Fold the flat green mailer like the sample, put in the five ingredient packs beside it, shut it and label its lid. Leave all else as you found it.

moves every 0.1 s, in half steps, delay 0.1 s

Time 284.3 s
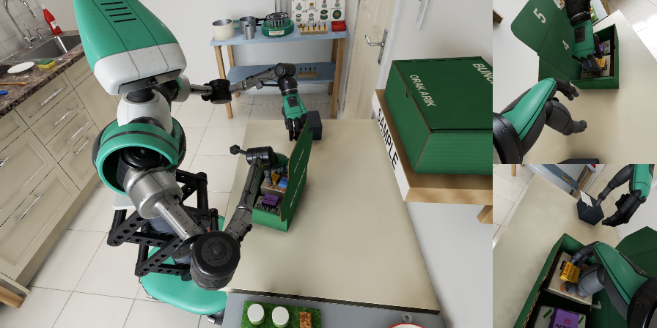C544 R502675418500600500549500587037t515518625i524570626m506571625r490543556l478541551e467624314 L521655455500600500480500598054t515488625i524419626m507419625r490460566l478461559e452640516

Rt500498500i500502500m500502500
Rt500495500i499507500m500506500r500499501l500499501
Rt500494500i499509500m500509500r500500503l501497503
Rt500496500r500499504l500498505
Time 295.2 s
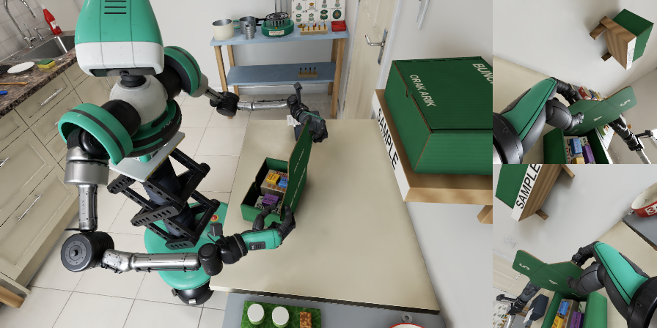C544 R503647361543504590590500457022t515529624i524567625m506566625r490540565l479539559e376648338 L535647435463504407407500537023t515471624i523433626m506433625r490460565l479461559e456662526

hold
Lt500501500
Rt500504500i500496500m500495500 Lt500495500i500505500m500505500
Lt500495500
Ri500496500m500495500 Li500505500m500505500
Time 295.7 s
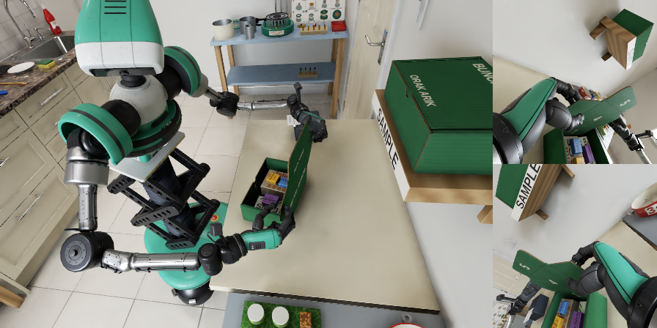C544 R503647361543504590590500457021t515528624i524565625m506565625r490540566l478539560e376648338 L535647435463504407407500537021t515471624i524435625m506435625r490460566l478461559e456662526

Rt500503500i500496500m500495500 Lt500496500i500505500m500505500
Ri500496500m500495500 Li500505500m500505500
Rt500503500i500495500m500494499 Lt500496500i500505500m500505500
Rt500503500i500495500m500500499 Lt500496500i500506500m500505500
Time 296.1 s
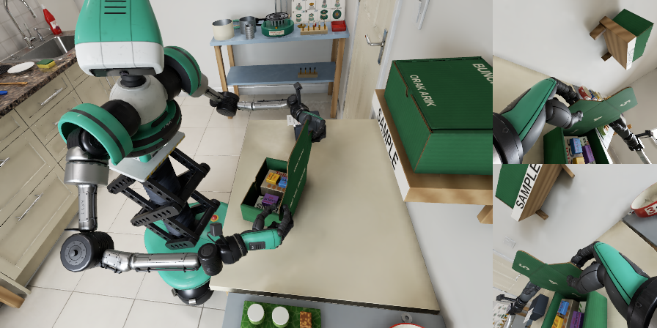C544 R503647361543504590590500457012t515532624i524560625m506559626r490540566l478539560e376648338 L535647435463504407407500537010t515466624i524441626m506441626r490460566l478461559e456662526

Rt500503501i500495500m500502500 Lt500496500i500506500m500506500
Rt500503500i500495500 Lt500496500i500506500m500506500
Rt500504500i500495500 Lt500496500
Rt499505500i500498500 Lt500496499i499503499m500502499
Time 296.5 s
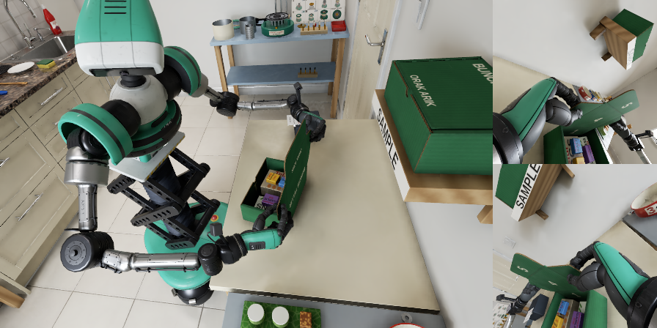C544 R503647361543504590590500457007t516535625i524555626m506560625r490540566l478539560e376648338 L535647435463504407407500537001t515463625i524447626m506447626r490460566l478461559e456662526

Ri500500499 Lt501488495i498505497m499505496r500500498l500500498
Rt500501500i500498500m500499500 Lt502481492i498508496m499508495r500500497l501500497
Rt501507497i499494498m500496498r500500499l501500499 Lt502480492i498509496m499509495r500500497
Rt502513494i497489496m500492496r500500497l501500497 Li498510496m499510495r500500497l501499497
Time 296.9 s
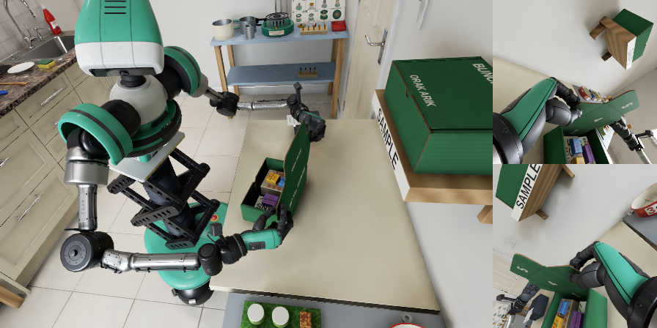C544 R503647361543504590590500457003t515538625i524554626m506559625r490540566l478539560e376648338 L535647435463504407407500537000t515461624i524448625m506447625r490460564l479461557e456662526

Rt502518492i497488495m499491496 Lt502482493r500500497
Rt502517493r500500497l501500497 Lr500500497l500500498
Ri497488495m500496498r500500497 Lr500500497l500500498
Rr500500497l501500498
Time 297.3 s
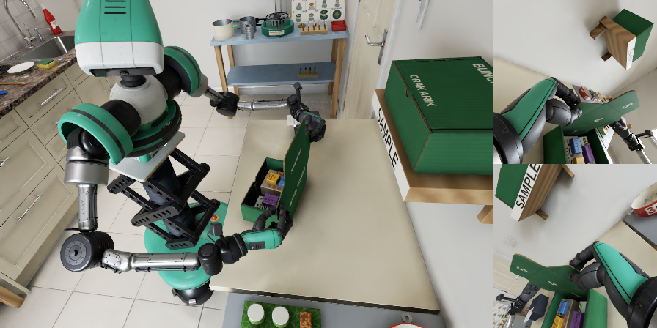C544 R503647361543504590590501457000t515540623i525552626m506554623r490540563l479539556e376648338 L535647435463504407407500537000t515461624i524449625m506448625r490460560l479460554e456662526

Rr500500497l500500498 Lm500509495r500499497l500499498
Rr500500497l500500498
hold
Rr500501498l500501498 Lr499499499l500499499
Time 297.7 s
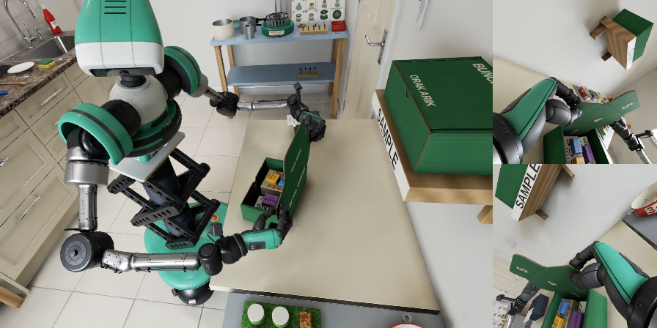C544 R503648361543504590590501457000t515540623i525552626m507554623r490540559l479539554e376648338 L535647435463504407407500537000t515461624i524449625m507448625r490459557l479459552e456662526

hold
Le506488515
Rr500501499l500501499 Lr500498499e512472533
Le517464540
Le519462538
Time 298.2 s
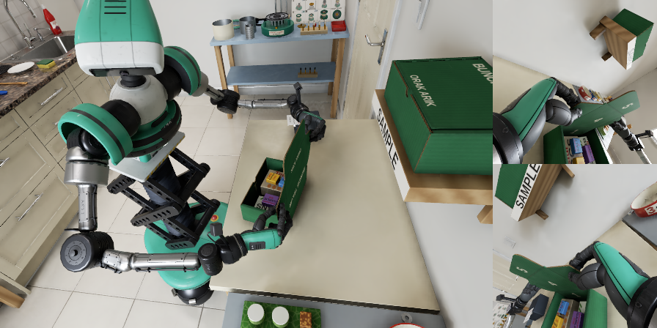C544 R503648361543504590590501457000t515540623i525552626m507554623r490541557l479541552e376647338 L535647435463504407407500537000t515461624i524449625m507448625r490458556l478458551e458660530

Rr499501499l500501499 L500500502e519460536
R496498502500506498500 L497500504500492500500e505468538
R491498507500520498500 L489502505500478500500e483480540
R481498512500534500500 L481502506500466500500e468482550
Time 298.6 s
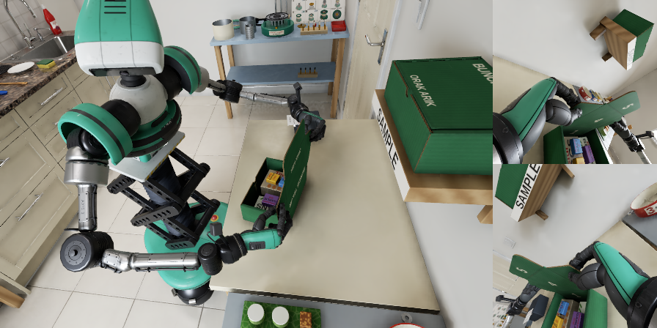C544 R503648361545503589589500455000t516540623i525552626m507554623r490542556l478542551e376648338 L535647435465504406406500535000t515461624i524449625m507448625r490457556l478458551e461652538

R478498517500542500500 L472502505500458500500
R477498523500546498500 L468500500498454500500
R477498527500548498500t503516494i495488495m499495498r500501499e475460481 L464498499498452500500e523404554
R478498533500548498500e493480491 L461498497498450500500
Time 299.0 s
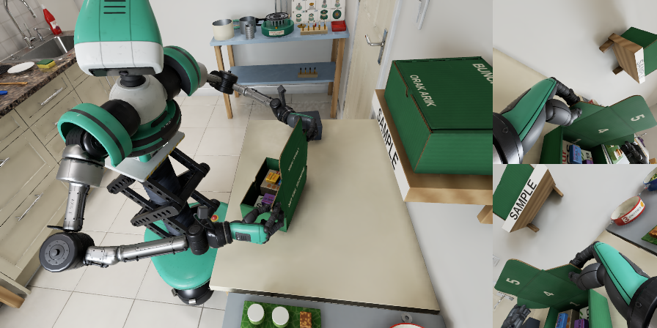C544 R499647363572504569569500428000t515541623i525552626m507555623r490542556l478542551e364640334 L531646436498503400400500502000t515460624i524449625m507447625r490457556l478458551e458638552

R479500539500548498500e509512505 L459504493500450500500
R483500544500548498500t504514495i497486494m499493497 L456502483500452500500
R488500548502548500500 L455500475500452500500
R494498549502548500500 L458500469500452500500t502483493i496512495
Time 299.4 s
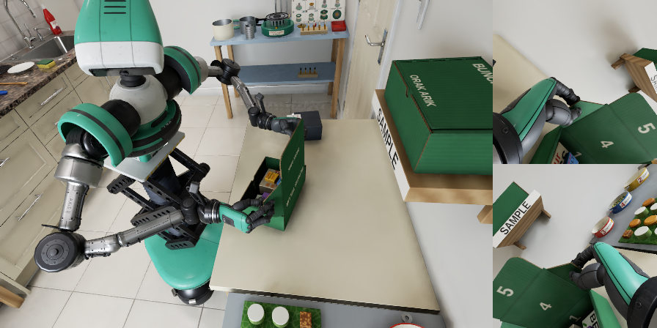C544 R496648367590503543543499410000t515542623i523554626m506555624r490543555l478542550e365642336 L526647436530503405405500470000t516460624i525448626m507447625r490457556l478458551e460637552

R500498550500548500500 L462500467500452500500
R504500548500548498500 L467500464500454500500e497592396
R507500543500546498500t503516493m500497498 L471502463500456500500e494580388
R503504540500534500500 L472506469500464500500e488560407
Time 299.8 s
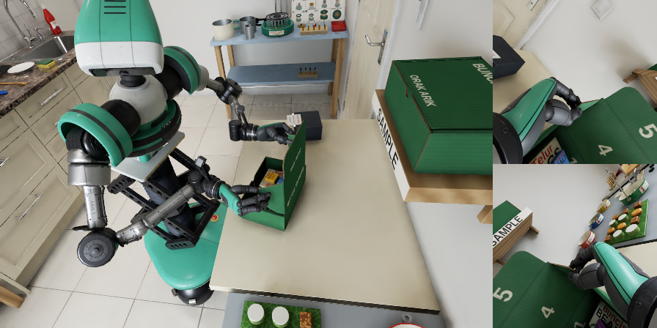C544 R495648376600503504504500400000t515540624i523553626m505554623r490543555l478542550e380664355 L518647431565504424424500435000t516461624i523447626m507447625r490457556l478458551e459659530

R492512533500518500500 L470514484498480500500e485534447
R483520524i498487495 L469522496
R478526521500496500500 L470528502500504500500
R480530519500490502500 L472532503502510502500
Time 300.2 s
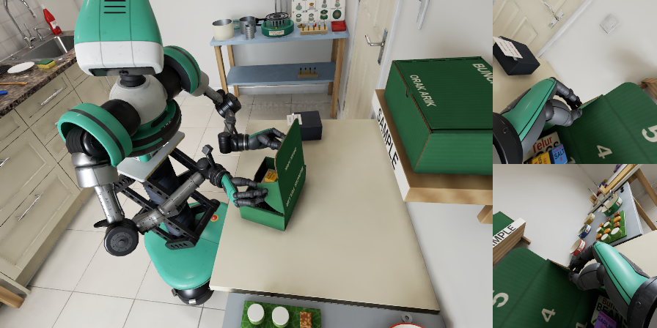C544 R492651381599503490490500400000t515540624i523554626m505554623r490543555l478542550e381668360 L513650430575503434434500425000t516461624i523447626m507447625r490457556l478458551e456663525

R482534514500484502500 L476536505500516502500
R485536512498480502500 L478536503500520502500
R489536509498478502500e470478468 L482536502500522502500
R495528509500480504500 L488530500500520502500
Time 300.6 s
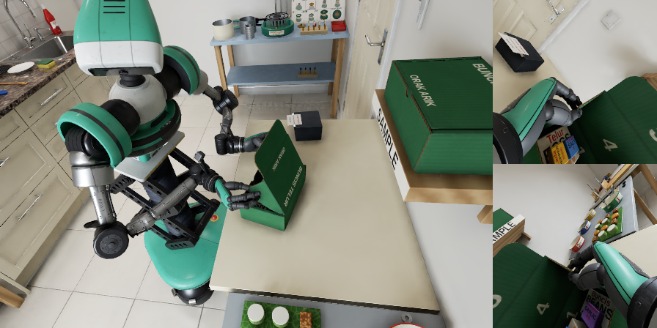C544 R487656383600502498498500400000t515540623i524555627m505555623r490543555l478542550e375666357 L508655432570503429429500430000t516461624i524446626m507446626r490457556l478458551e454662531

R501520508500486504500 L493522495502516502500
R505514507t504515494i496484493m500493497
L497508490
R509508507500494504500 L499506488500506504500
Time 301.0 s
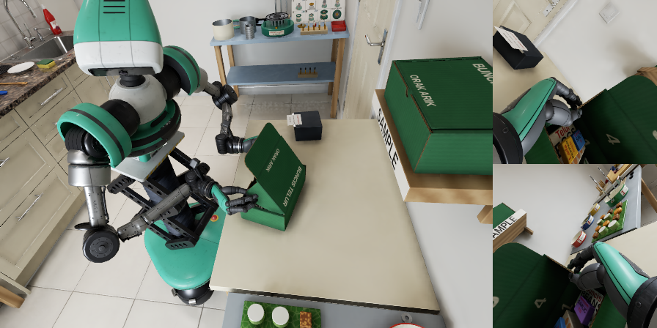C544 R485660383600502505505500400001t514540623i524556627m506556624r490543555l478542550e371663354 L507659433564502424424501436001t515462624i524446626m507445626r490457556l478458551e453659536

L499506488
hold
R509504509 L499504488
R508502513500496504500 L497502488t503481493i497513495m498513494
R506500517500498502500
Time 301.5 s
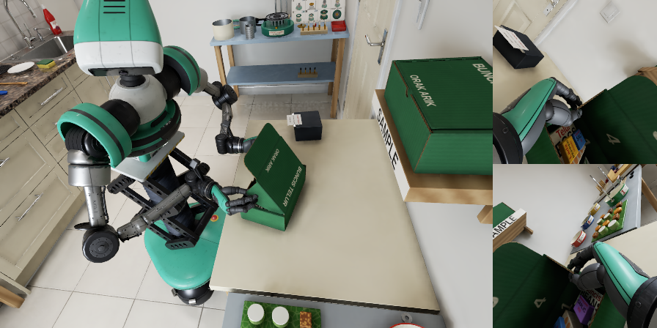C544 R485660383600502505505500400002t514539623i525556626m506556624r490543555l478542550e371663354 L507659433564503424424501436001t515462624i524446626m507445626r490457556l478458551e453659536

R506500519500500502500 L495500491
R504502520 L495502491
R502506518 L493506493500508502500
R500510514500492502500 L491510493
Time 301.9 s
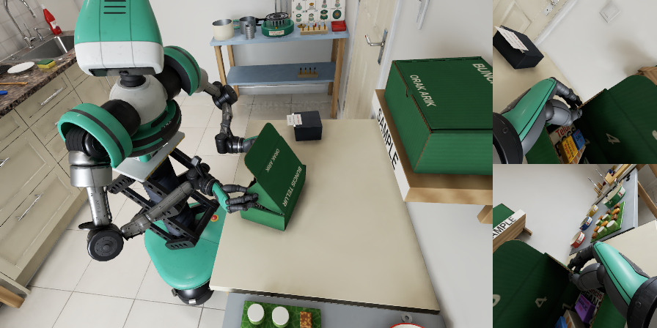C544 R485660385600503502502500400003t515539623i525557627m506557624r490543555l478542550e372665356 L506659433564503424423500436002t515462624i524445626m507444627r490457556l478458551e453659536

R500512512t505515495i495482493 L491512493500508502500
R501510512 L493512493500508502500
R503508512500492504500 L493508491
L495504491t505481493m499514493
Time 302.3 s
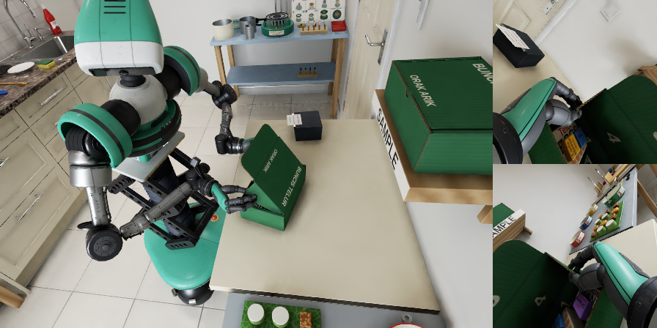C544 R484661386600502503503500400004t514539624i522557627m506558625r490543555l478542550e371665356 L506661434563502423422500437002t514462624i524445626m507444627r490457556l478458551e452658537

hold
R505502509500494502500
Li497514494m497515492
hold
Lt502490497i498507498m498508497
R503502508 Lt501500500i499500500m501500500
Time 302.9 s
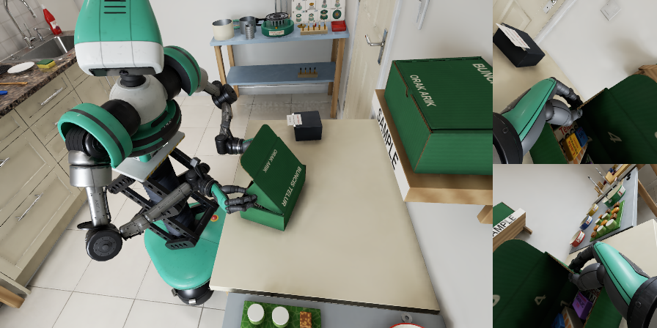C544 R484661386600503504504500400004t514539624i522558627m506558625r490543555l478542550e371665356 L506661433563503422422500437003t516462624i525445627m508444627r490457556l478458551e452658537

Lt500501500i499499500m501499500
R501502508 Lt500501500i499499500m501498500
R501502508t505514495m500490495 Lt500501499i499499499m500498499
R501502506500496502500 Lt500502499i499499499m500497499
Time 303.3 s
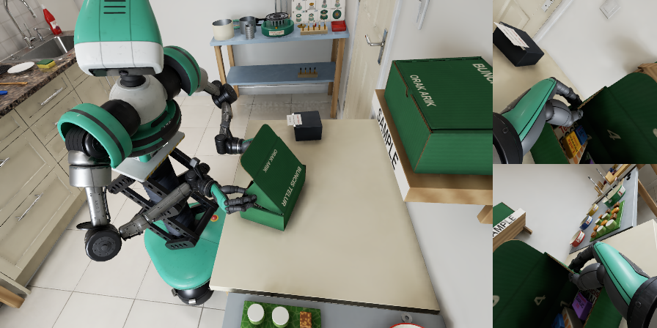C544 R483661385600503504504500400003t515539624i522557627m506558624r490543555l478542550e371665355 L505661433562504421421500438008t516464625i524441627m509441627r490457556l478458551e453658538

Ri498480492 Lt499508500i500489500m499492499r500502504l500502503e492508497
L499498494t499513500i500488498m498488499r500501503e467522496
Lt499517500i500482497m498486499r500502507l500502508e447534493
L499498494t500516500i499485498m498483499e436538490
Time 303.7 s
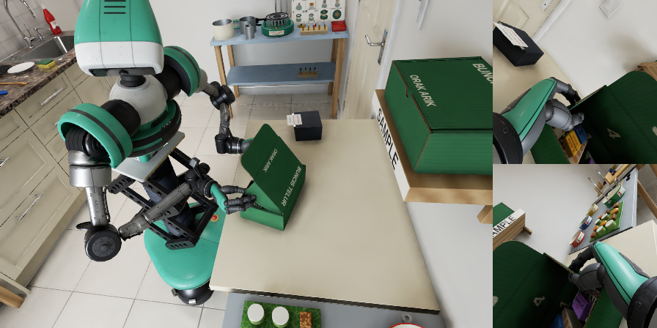C544 R483661385600503503503500400002t515539624i520556627m507557624r490543555l478542550e371665355 L505661433561505421421500439034t515477624i524428625m507429625r490459560l479460554e447661538

Lt500509500i500492500m499490500r500500504l500501506e432536484
Li500499501m499496500r500500502l500500506e427536479
R503504508 Lm500501500r500500502l500500506e424534473
Ll500500506e421534468
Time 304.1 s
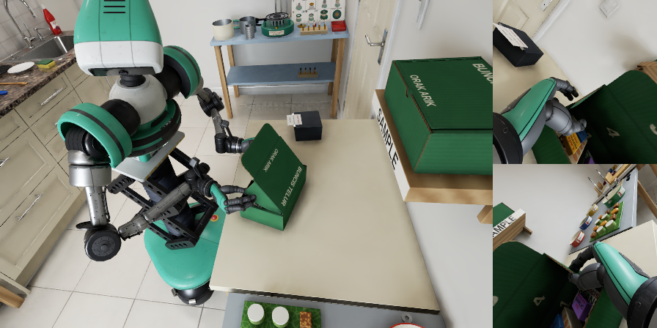C544 R483661385600503503503500400002t515539624i520556627m507557624r490543555l478542550e371664355 L504661433561505421421500439051t515486624i524420625m506420625r490459565l479461560e432668535

L501500496e424526469
L491500511r500501500l499500503e443508493
Rt503514495 L481500527496500499500
L476500537496504499500l499501501
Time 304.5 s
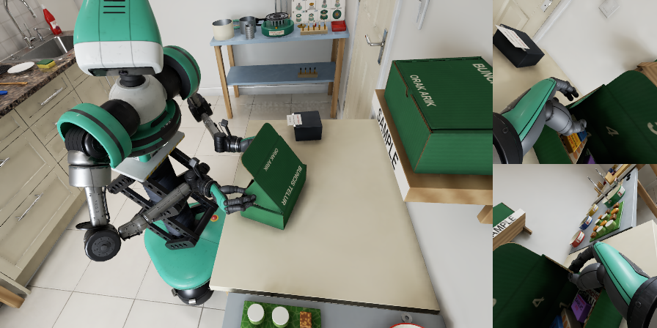C544 R483661385600503504504500400001t516539624i520555626m507556624r490543555l478542550e371664356 L502661436561505421421500439051t515486624i524420625m506420625r490460566l479461564e420669535

L485494542498510498500l500501499
L507486543498526498500l501501497
L534476544498542498500l501500498
L560468543500558500500l501500498
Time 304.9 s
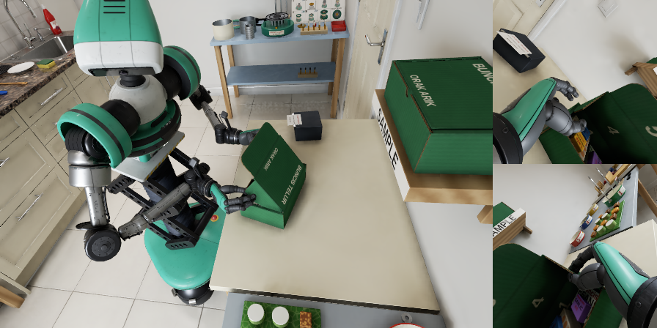C544 R483661386600503504504500400001t515538624i520554626m507555623r490543555l478542550e371664355 L503658445545503411411500455051t515486624i524421625m506420625r490460566l479462562e426656552

Rt502515495m498493496 L573462537502570502500e580372579
L574454525508570503500e562412541
L564450514518564502500l500500499e548458510
L549444502528552500500e567442504
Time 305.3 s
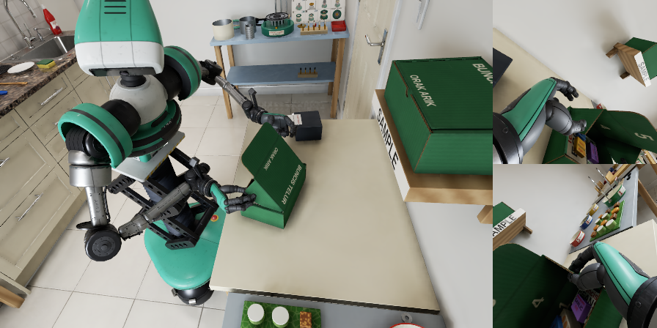C544 R483661386600503504504500400001t515538624i520554626m505555623r490543555l478542550e371665355 L516649449497510401400500503051t515486624i524421625m506420625r490460566l479462561e440637562

L535440492534542498500l500499499
L524446483536530497500e578408496
L514452480534520498500e557430491
Rt501515494i500484493m500494497 L508458481532514496500e540468485
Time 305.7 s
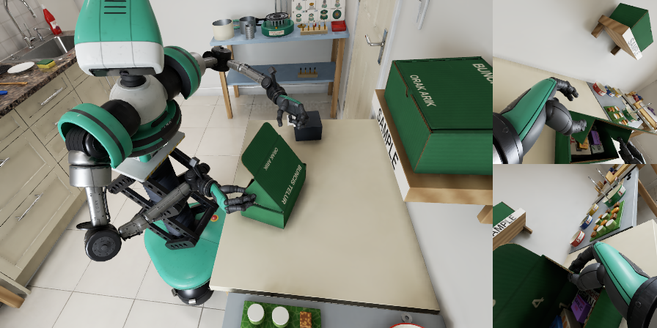C544 R483661386600503504504500400001t515538624i520554626m505555623r490543555l478542550e371665355 L520638446473534410404497527051t515486624i524421625m506420625r490460566l479461560e455621562

L506458481532512494500e537510473
L504456471535514494500
Rt499516495i498487495m500495498 L501452460543514493500
L496446450547514490500
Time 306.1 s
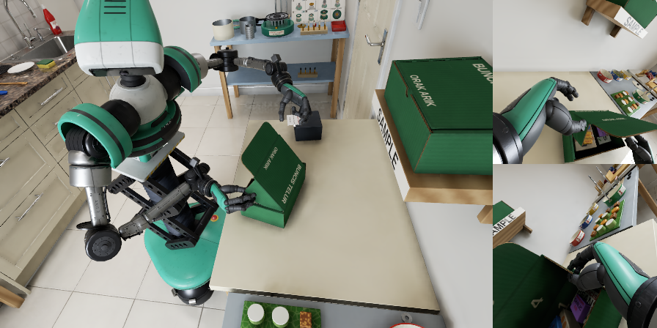C544 R483662386600503505505500400001t516538624i524553626m505554622r490543555l478542550e371665356 L521631442468554422406494535051t515486624i524421625m506420625r490460566l479461560e462624556

L486450439551514488500
L477458426554514483500
L465470416556512479500
L456482409551510475500
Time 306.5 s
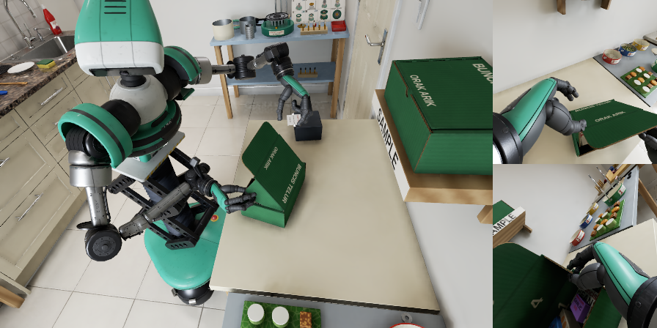C544 R484662386600504505505500400001t516538624i525553626m505554623r490543555l478542550e371665356 L516623427469585457410488541051t515486624i524421625m506420625r490460566l479461560e484623528

L450496404547508474500
L447504402545506474500e534448369
L448508408541504477500e518446373
L453508417537504477500
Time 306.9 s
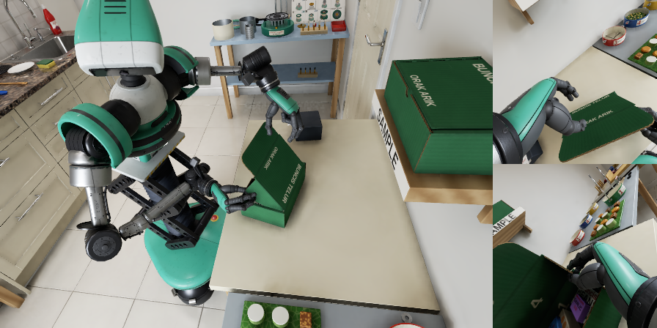C544 R484662386600504505505500400001t516538624i525553626m505554623r490543555l478542550e371665356 L507623410483597485410490542051t515486624i524421625m506420625r490460566l479461560e491616507

L466506440526504485500
L479504464515502490500
L492502487
L498500498502500500500
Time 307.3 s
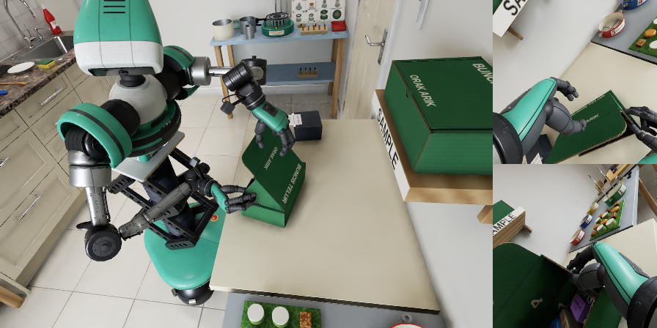C544 R484662386600504505505500400001t516538624i525553626m505554623r490543555l478542550e371665356 L501625399493600503409492542051t515486624i524421625m506420625r490460566l479461560e491608487

hold
hold
L489508511
Rm500496498 L481516525e505500528
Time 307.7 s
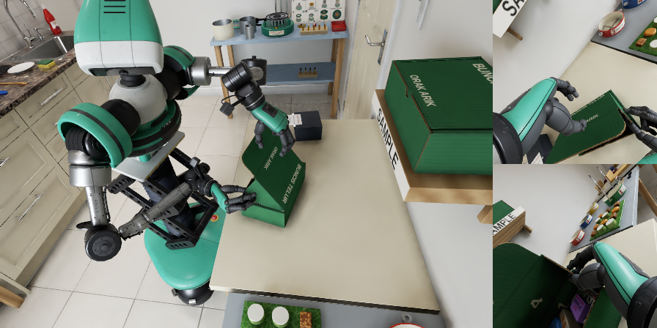C544 R484662386600504505505500400001t516538624i525553626m505554623r490543555l478542550e371664356 L500626400493600504409492542051t515486624i524421625m506420625r490460566l479461560e491609487

L477522527500500504500e506492533
L477524523503498508500e503496524
L476528515505498511500e502496514
Rt498516494i495486494 L475534511506500513500e501494512
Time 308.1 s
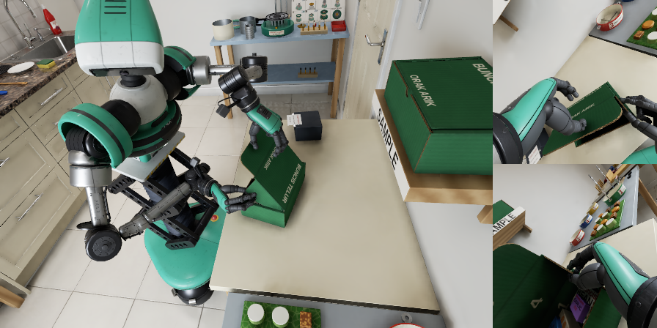C544 R484662386600504505505500400001t516538624i525553626m506554623r490543555l478542550e371665356 L495631405488599505409487540049t516484624i524421625m506420625r490460566l479461560e492607493

L481542510505502511500e501504510
Rt500514495i497488494m500498499 L487546508505500507500t499502500e499516508
Rt502511496i498489495m500500501 L496550502502500504500
L506548497500500498500t498501501
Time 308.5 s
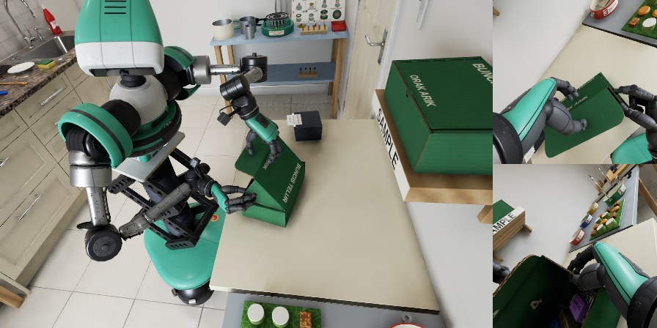C544 R484662386600504505505500400001t513537624i524552625m506553623r490543555l478542550e371665356 L492639406482598508411480540051t516487624i524421625m506420625r490460566l479461560e492609494

Rt503514495i497490496 L510546497494500487500t498500501
Rt503513496m500500499 L510538497491500477500
L508528499492502481500t498496500
L504518500495502489500t498495500
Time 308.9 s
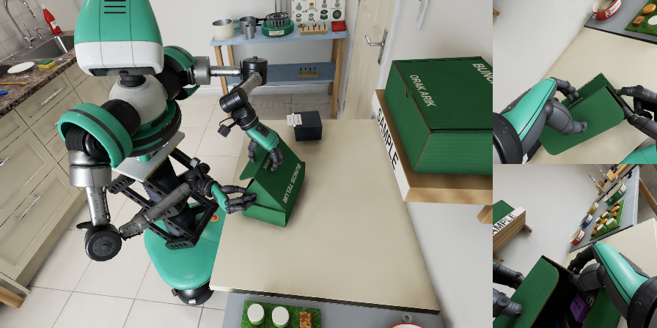C544 R484662386600503505505500400001t513537624i523553626m506554623r490543555l478542550e371665356 L494646405492600503409491541054t515489625i524421625m506420625r490460566l479461560e492613497

Rt504513496i498489496m500499500 L502510500497500492500t498495500
Rt504515495i498488495m500498499 Lt499495500
Lt500496500i500502500m500502500l500500499
Rt504517494i497487495m500497499 Lt501493499i500504500m500504499r500499498l500500498
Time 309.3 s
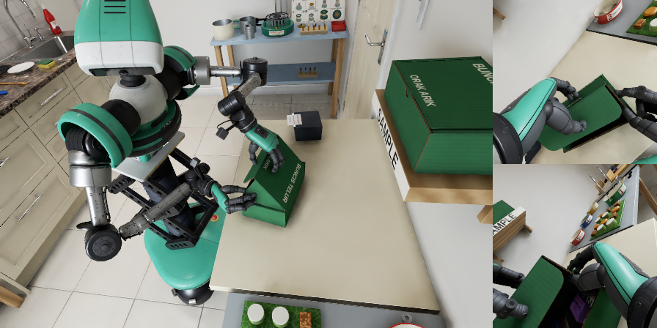C544 R484662386600503505505500400001t514537624i525552626m506553622r490543555l478542550e371665356 L495647405495600502409494541052t514487625i524421625m506421625r490460566l479461560e492613497

Rt504519494 Lr500500497l500500497
Lr500500497
Rt503518493 Li500502500r500500497l501500497
Rt502510496i497493497m500499499 Lt500495500m500502500r500500497
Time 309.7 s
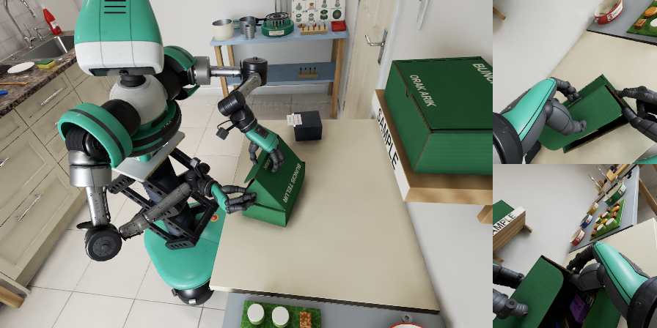C544 R484662386600503505505500400000t515538624i526552626m506553623r490543555l478542550e371665356 L495647405495600502409495541050t515487624i524422625m507422625r490460563l479461557e492613497

Rt500501500i500499500m500499500 Lt500497500i500501500m500501500r500499498l500499498
Rt500499500i500501500m500501500 Lt500498500
Rt500499500i500501500m500502500 Lt500499500i499500500m499500500l500499500
Rt501499500i500503500m500503500 Lr499500501l500500501
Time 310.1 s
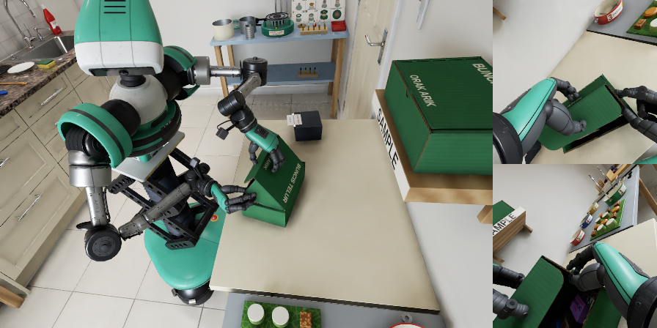C544 R484662386600503505505500400004t514535625i526554626m506554623r490543555l478542550e371664355 L495647405495600502409495541051t515487624i524421625m506421625r490459560l479460555e492613497

Rt501498499m500503500 Lt500499500m500499500r500500502l500500502
Rt501493500i501511500m500508501r500499502l500499501 Lt500498500i500501500m501500500r500500502
Rt501493500i499509499m500507502r500498506l501498505 Lt500496500m500501500
Rt501497500r500499504l500498504 Lt500494500i500502500m500502500r500499499l501500499
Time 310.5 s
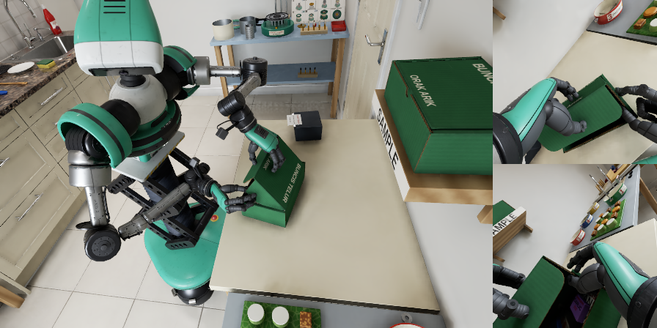C544 R484662386600503505506500400018t515529624i526563626m506561624r490541558l478541552e371664355 L495647405495600502409495541052t515488624i523421625m506421625r490459562l478460556e492613497

Ri498502499m500502501r500499507l501498506 Lr500499498l501500498
Rt500501500 Lr500500497
Rm500501501r500499504l501500504 Lt500496500i500501500r500500498
Rr500500502l500500502 Lm500501500
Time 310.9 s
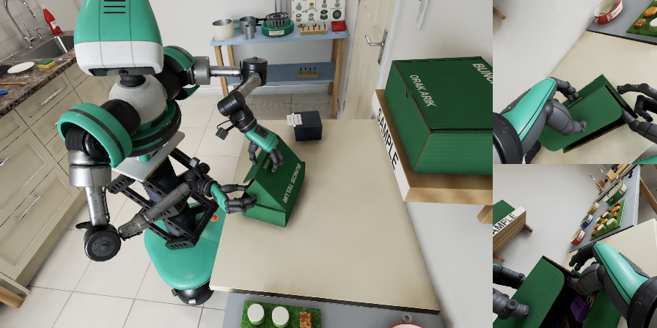C544 R483662386600503506506500400020t515529624i524565625m506563625r490540564l479539558e371664355 L495647405495600502409495541051t515488624i523422625m506422625r490459560l479460555e492613497

Lt499497500r499500500
R496500500 Lr499500501
R488498500 Ll500500501
R476498499 Lr500500501
R464498499
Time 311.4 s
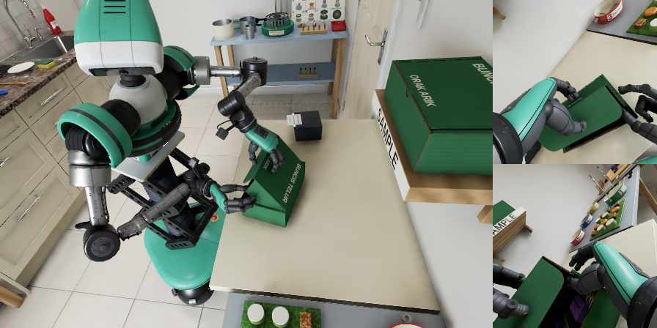C544 R482661386600503505505500400020t515529624i524565625m506564626r490540566l478539559e369664354 L495647405495600502409495541052t515488624i523422625m506422625r490459560l479460555e492613497

R457498497
R455498496
R463498497e478482483 Li501500500
R480498501
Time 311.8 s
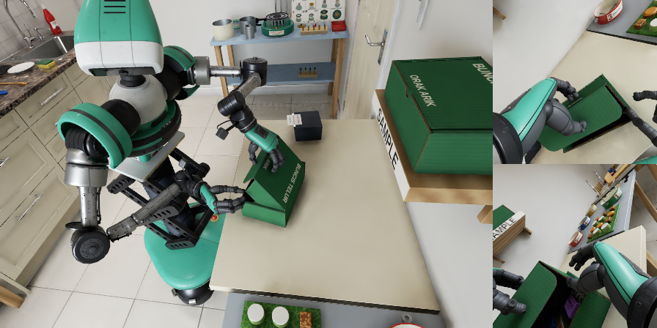C544 R472661386600504505505500400020t515529624i524565625m506564626r490540566l478539559e362660351 L495647405495600502409495541052t515488624i523422625m506422625r490459561l479460555e492613497

R496500500
hold
R502500500
hold
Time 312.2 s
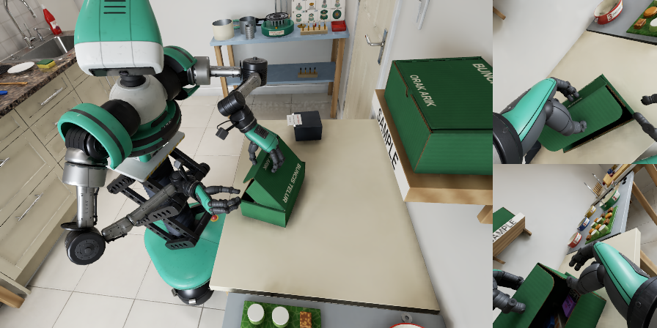C544 R471661386600503505506500400020t515529624i524565625m506564626r490540566l478539559e362660351 L495647405495600502409495541052t515488624i524421625m506422625r490459561l479460555e492613497

R501498496500496500500t500498500i500502500m500503500
R512488470500472500500t500492500i500508500m500508500
R523474443500444500500t500487500i500513500m500513500
R529466430500428500500t500484500i500516500m500516500 Li499501500
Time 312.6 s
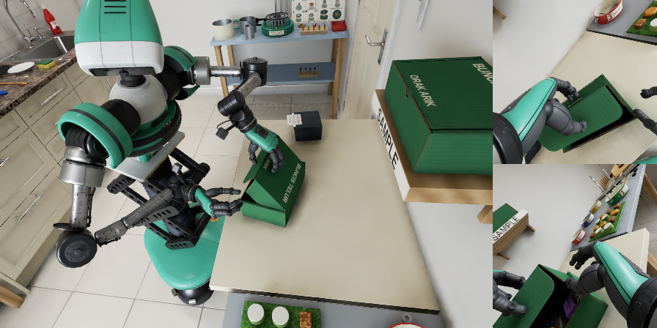C544 R474658380597503525525500403035t515522624i524572625m506572626r490540566l478539559e358646340 L495647405495600502409495541052t515488624i524421625m506422625r490459561l479460555e492613497

R532466432498426502500t500487500i500512500m500512500
R529474444497438506500 Lt500496500
R527486458495454507500
R526490468495464505500m500501500
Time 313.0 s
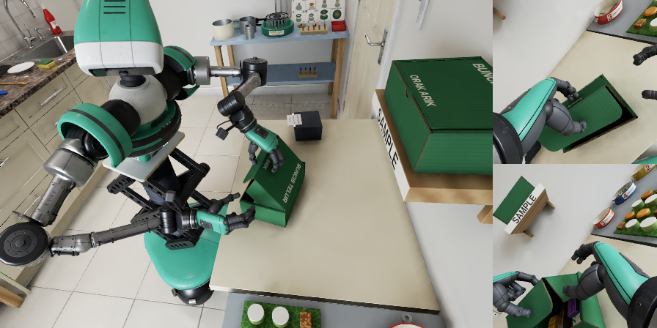C544 R479653370576505565565499424059t515509625i524584625m506584626r490540566l478539559e354622330 L495647405495600502409495541052t515488624i523421626m506422625r490459561l479460555e492613497

R529490470493468505500
R529496474491472507500e519494494
R530500478491478507500e527496493
R530500482491480505500e533490490
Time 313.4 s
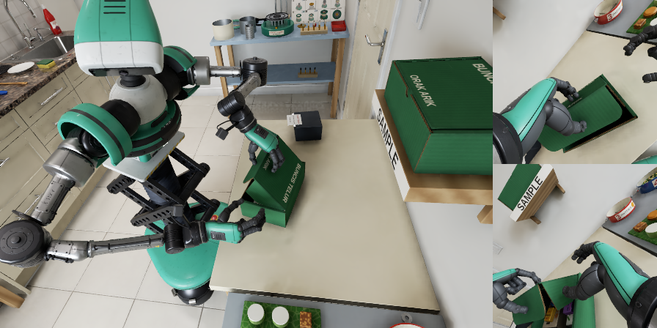C544 R485652365561512579579497439060t515509624i524584625m506584626r490540566l478539559e358621329 L495647405495600502409495541052t515488624i523422626m506422625r490459561l479460555e492613497

R530500482491480505500
R532498482491480505500
R540500485489478507500
R555506487481474510500
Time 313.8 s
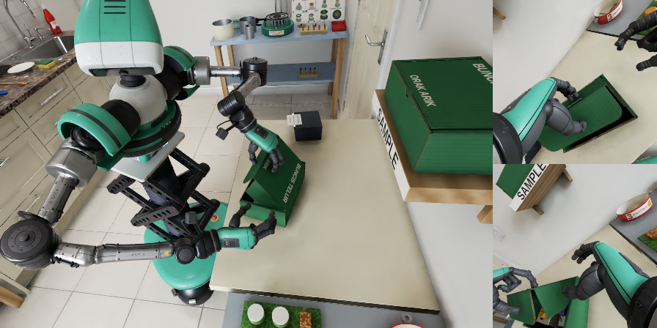C544 R492652362547520586588497452060t515509624i524584625m506584626r490540566l478539559e368618326 L495647405495600502409495541052t515488624i523421626m506422625r490459561l479460555e492613497

R567510488475470511500
R576512494471468514500
R583516506468466514500
R585518520465468512500
